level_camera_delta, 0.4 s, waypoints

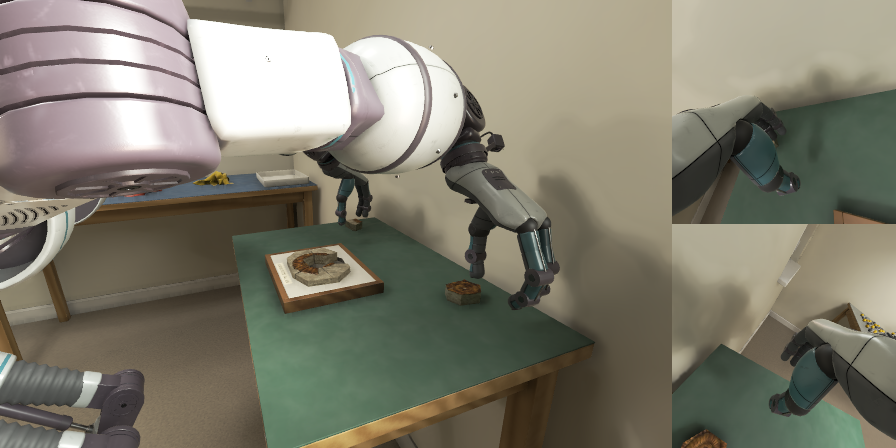R 232 223 423, 0 100 0, 33 0 -94, 67, tips 21 14 153, 30 101 154, 6 102 154. L 43 256 906, -1 100 0, -64 0 -77, 78, tips 21 -9 153, 30 -107 155, 5 -108 155. Base. Camera 333, -1 30 95, 100 3 0

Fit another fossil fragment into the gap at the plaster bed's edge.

R500500500t500500500m500500500 L515505594499524499501t500500500m500499500 B500500500
